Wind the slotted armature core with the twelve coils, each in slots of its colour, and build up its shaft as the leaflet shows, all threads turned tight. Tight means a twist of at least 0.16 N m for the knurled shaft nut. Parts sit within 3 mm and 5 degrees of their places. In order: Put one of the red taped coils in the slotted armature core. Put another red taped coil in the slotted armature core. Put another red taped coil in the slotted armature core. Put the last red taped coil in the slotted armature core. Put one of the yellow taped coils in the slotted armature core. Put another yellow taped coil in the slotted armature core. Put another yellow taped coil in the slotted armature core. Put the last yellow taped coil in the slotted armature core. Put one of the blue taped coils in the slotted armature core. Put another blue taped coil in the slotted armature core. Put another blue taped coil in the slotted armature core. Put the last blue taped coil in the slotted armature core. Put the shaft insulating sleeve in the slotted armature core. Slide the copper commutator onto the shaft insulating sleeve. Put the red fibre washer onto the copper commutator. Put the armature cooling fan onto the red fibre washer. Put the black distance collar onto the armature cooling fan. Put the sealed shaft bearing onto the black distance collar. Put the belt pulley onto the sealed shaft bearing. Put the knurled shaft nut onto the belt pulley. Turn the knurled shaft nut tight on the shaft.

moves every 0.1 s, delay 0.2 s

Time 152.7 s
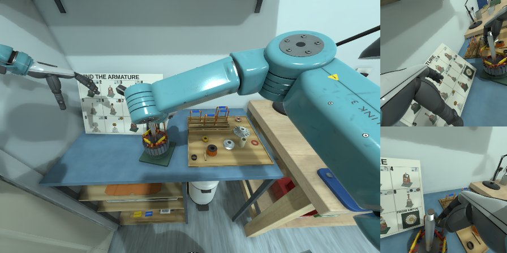C542 R473577345460586533567503574000t516539624i517554626m506545562e545520312 L399560354515599498444507418096t515512623i521394624m504394625e393535272 E488542

hold
hold
hold
R500504500
R500509500
R500517500e498513503
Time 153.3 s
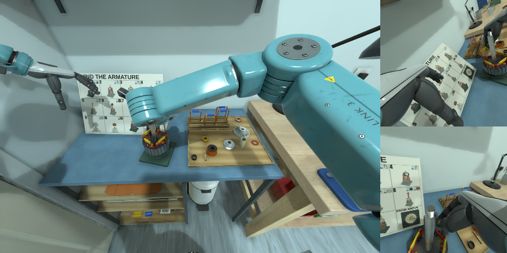C542 R473579345460586533567503574000t516539624i517554626m506545562e544521313 L399560354515599498443507418096t515512623i521394624m504394625e393535272 E488542

R500521500e499522505
R500521500e499526505
R500518500e500524504
R500513499e500516502
R500508500e500509501
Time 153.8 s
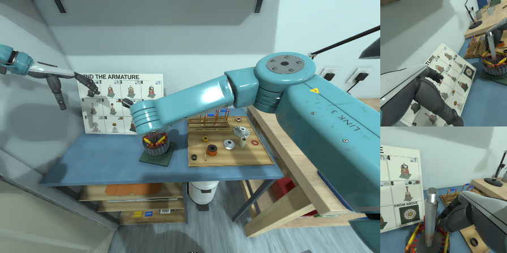C542 R473587345460586533567503574000t516539624i517554626m506545562e544529314 L399560354515599498443506418096t515512623i521394624m504394625e393535272 E488542

hold
hold
hold
hold
Rt500504499i500495499
